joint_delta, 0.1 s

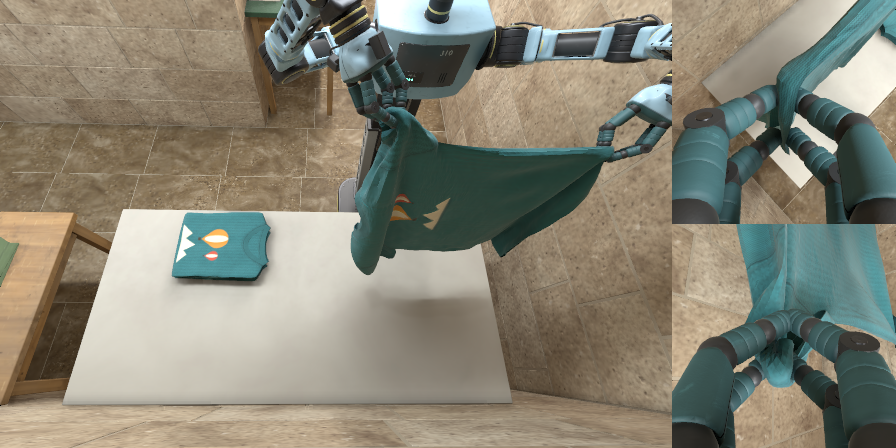R joints 113 40 -51 74 -82 100 89, 535 -187 819, 49 50 -71, -71 71 1, 0, tips 19 -1 130, 19 7 133, -19 4 132, -19 -14 132. L joints 135 63 -99 85 -58 82 -106, 535 277 729, 47 -47 -75, -71 -71 0, 0, tips 19 5 132, 19 -9 132, -19 -8 133, -19 8 133. Torso joints 936. Base. Camera 920 -294 1226, -40 3 -91, 0 100 3

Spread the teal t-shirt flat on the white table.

R499497498493498498496500t500536466i500450439m500451438r500552444 L496495499492501498496500t500459463i500552439m500551438r500449438 B453500501
